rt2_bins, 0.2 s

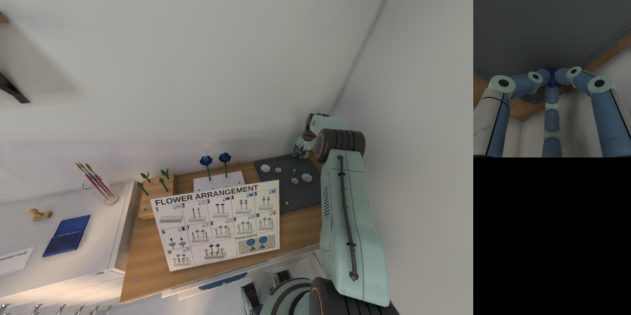R 580 -356 830, 9 0 -100, 98 20 9, 8, tips 0 -11 146, 11 6 146, -11 6 146. Base. Camera 50 187 1509, 66 -20 -72, -28 -96 0

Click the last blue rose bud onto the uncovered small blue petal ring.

0 128 129 142 128 128 128 255 128 128 129 128 128 128 128 128 128 128 128 128
